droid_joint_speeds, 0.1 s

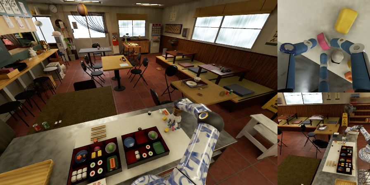R joints 64 64 45 75 -48 60 -23, 501 -359 846, 0 0 -100, 98 20 0, 35, tips 0 -26 147, 22 12 147, -22 12 147. Torso joints 554. Base. Camera 25 121 1598, 79 -27 -55, -32 -95 0

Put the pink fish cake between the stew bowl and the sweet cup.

[-0.01, 0.02, -0.02, 0.01, -0.01, -0.03, 0.01, 0.76, 0.000, 0.000, 0.000, 0.000, 0.000, 0.000, 0.000, 0.000, 0.000, 0.000, 0.000, 0.000, 0.00]
